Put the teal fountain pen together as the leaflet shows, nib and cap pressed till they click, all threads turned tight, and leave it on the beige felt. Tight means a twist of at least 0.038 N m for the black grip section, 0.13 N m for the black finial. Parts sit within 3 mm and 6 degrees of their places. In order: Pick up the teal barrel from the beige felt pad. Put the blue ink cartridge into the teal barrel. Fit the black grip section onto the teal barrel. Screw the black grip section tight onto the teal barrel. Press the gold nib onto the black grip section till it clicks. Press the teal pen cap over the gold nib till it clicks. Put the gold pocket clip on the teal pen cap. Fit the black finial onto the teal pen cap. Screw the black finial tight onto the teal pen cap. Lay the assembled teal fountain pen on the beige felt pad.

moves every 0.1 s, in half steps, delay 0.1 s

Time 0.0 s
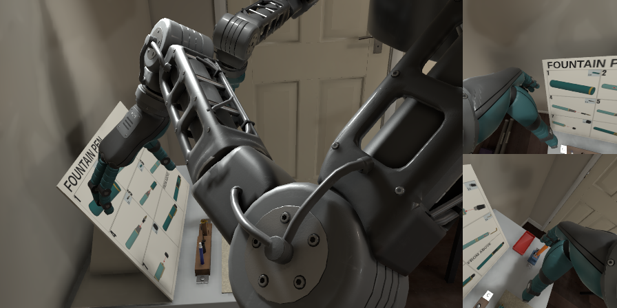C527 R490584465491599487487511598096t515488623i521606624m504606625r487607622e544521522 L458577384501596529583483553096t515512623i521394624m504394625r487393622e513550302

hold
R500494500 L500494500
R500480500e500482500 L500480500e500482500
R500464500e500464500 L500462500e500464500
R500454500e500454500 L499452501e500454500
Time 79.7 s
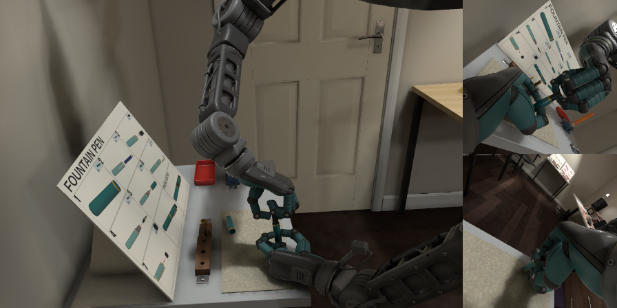C527 R518621413505599485599494489004t517531606i518556608m506543574r490540566e503532495 L517630413481500598598500519002t519466607i519442608m506455563r490457556e585558339

Rt501511495i502491494m500500497
Rt501509496m500500497r500500497
Rt501510496i502489494m500500497r500500497
Rm500500497
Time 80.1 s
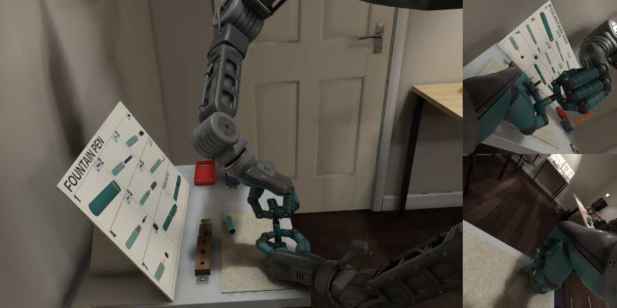C527 R518621413505599485599493489001t518534605i519557608m507543570r490540562e503532495 L517630413481500598598500519002t519466607i519442608m506455563r490457556e585558339

Rt500509496m500500497r500501497
Rt501509495m500500497
Rt501507497i494493496m500500497r500501497 Li500505498
Rt502507496m500500497 Lt500497498i500502499
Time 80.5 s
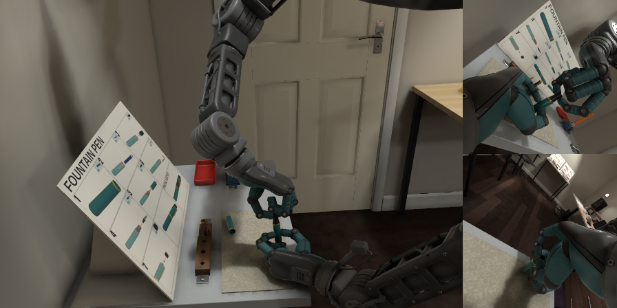C527 R518621413505599485599493489000t517535606i526554607m507544566r490541559e503532495 L517630413481500598598500519003t519467608i519442607m506455563r490457556e585558339

Rt502506497i495493496m500501498r500501498 Lt500501500i501500500
Rt503507496i500491494m500501498 Lt500503501i500498499
Rt502506497i502492495m500501499r500501499 Lt500506502i500496499
Rt501507496i502491494r500501499 Lt500507500i499494500m500501503r500501503
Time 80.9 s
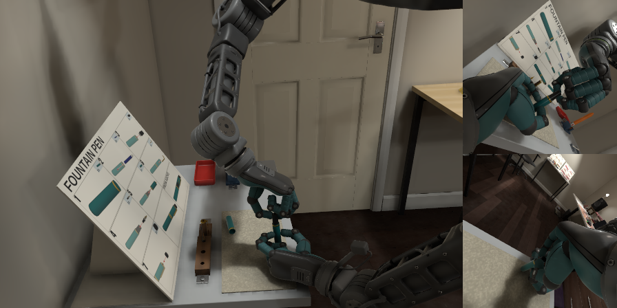C527 R518621413505599485599493489001t519534606i518556609m507545563r490542556e503532496 L517630413481500598598500519005t519468607i519440607m506455563r490457556e585558339

Lt499504499i499494500m500501507r500501505
Lt499501499i499497501m500502507r500501505
Lt499499499m500500506r500501505
Lm500500505r500501504
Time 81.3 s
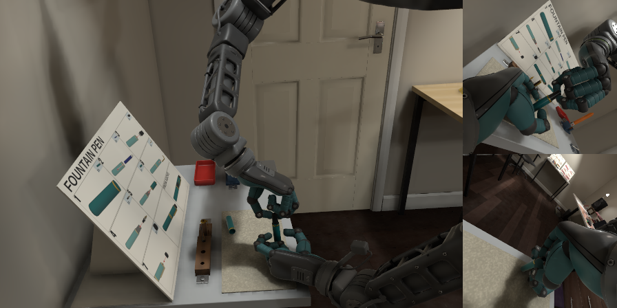C527 R518621413505599485599494489001t519534606i518556609m507545563r490543556e503532496 L517630413481500598598500519013t518473607i518434607m506457569r490458561e585558339

Rt500508496 Lr500502504
Ri502490494
hold
Ri502490493
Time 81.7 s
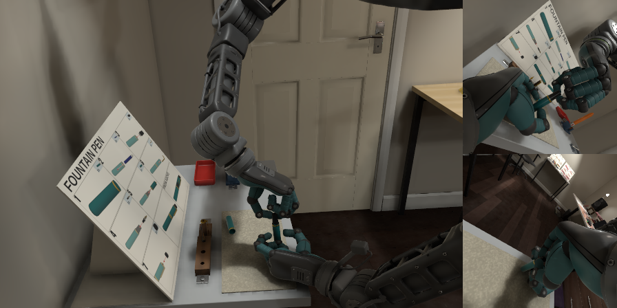C527 R518621413505599485599494489001t519534606i518556609m507545563r490543556e503532496 L517630413481500598598500519012t518472606i518434608m506457574r490460566e585558339

Rt500509496
R502500498504500501500i502489493
R503500493509500505500
R504500489513500506500t500509495
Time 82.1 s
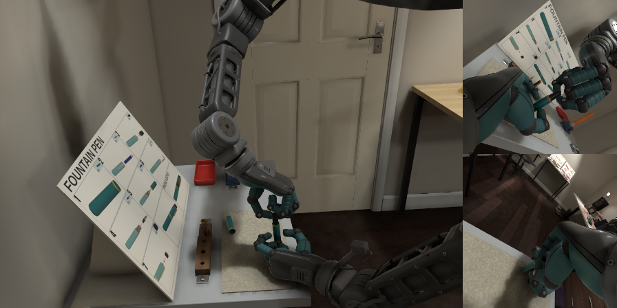C527 R518621413504599486599494489001t519534606i518556609m507545563r490543556e503532495 L517630413481500598598500519012t518472606i518434608m506457574r490460566e585558339

R504500489515500506500
R504500489515500506500
R504500489513500508500
R505500491511500506500
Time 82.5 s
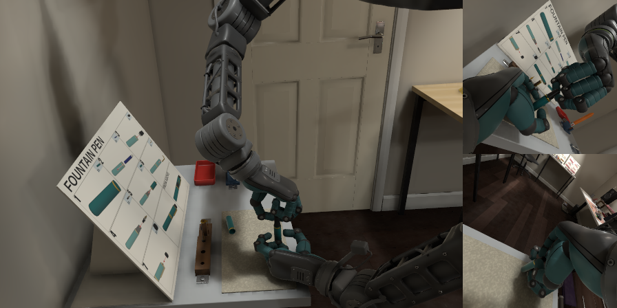C527 R519621411500600497599500489001t519534606i519556609m507545563r490543556e501532490 L517630413481500598598500519012t518472606i518434608m506457574r490460566e585558339

hold
hold
hold
R498500502496500499500 L500498500
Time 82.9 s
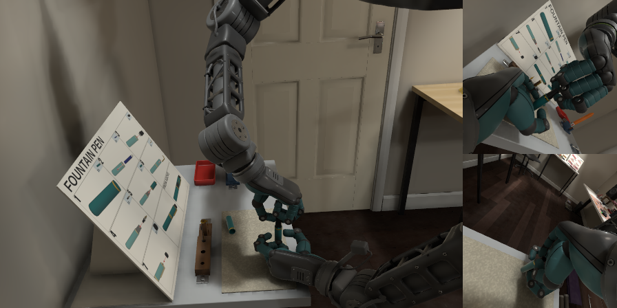C527 R519621410497600501599503489001t518534606i519556609m507545563r490543556e500532487 L517630413481500598598500519012t518472606i518434608m506457574r490460566e585558339

R499500504494500499500 L500494500
R501500506492500499500 L502492500
R501500504492500499500t500509496i502488492 L502492500
R501500504
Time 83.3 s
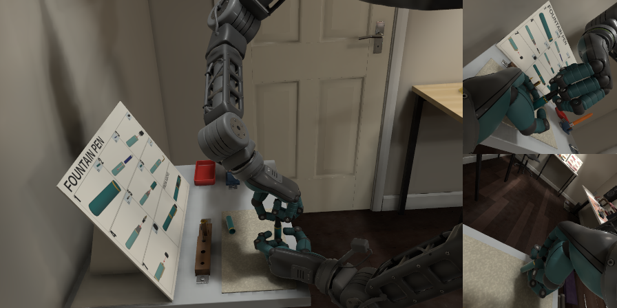C527 R519621411498600496599502489001t518534606i519556609m507545563r490543556e501532489 L517628413481500598598500519012t518472606i518434608m506457574r490460566e586557338

hold
hold
Rt503506498i497494495
Rt503503499i496496496
